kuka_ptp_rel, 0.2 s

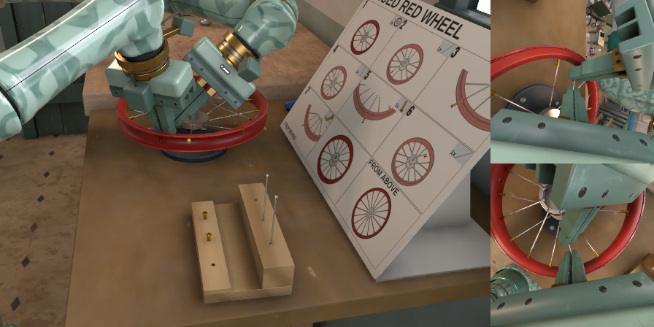R joints 91 -4 -67 71 -140 107 133, 536 132 75, 4 34 -94, 99 -12 0, 3. L joints 102 26 -92 52 -102 140 82, 541 168 81, -60 -39 -69, -73 -7 68, 0. Torso joints 224. Base. Camera 806 -490 406, -19 84 -50, 97 24 3

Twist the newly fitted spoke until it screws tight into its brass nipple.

R: PTP_REL {A1 0.01, A2 0.02, A3 0.00, A4 0.10, A5 -0.01, A6 0.03, A7 0.06}
R: GRIP(0.0)
L: PTP_REL {A1 -0.62, A2 2.31, A3 3.06, A4 4.90, A5 -0.01, A6 -4.44, A7 4.02}
